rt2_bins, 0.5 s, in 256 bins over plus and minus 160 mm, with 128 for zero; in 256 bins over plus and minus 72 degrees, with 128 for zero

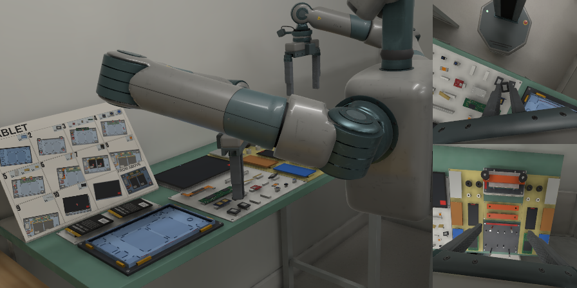R 513 -510 202, 0 0 -100, -25 -97 0, 128. L 424 73 48, -2 4 -100, -38 92 5, 21. Base. Camera -238 1055 548, 57 -77 -29, -82 -57 -8

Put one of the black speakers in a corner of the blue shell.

0 128 128 128 128 128 128 0 145 182 128 133 131 183 236 128 128 128
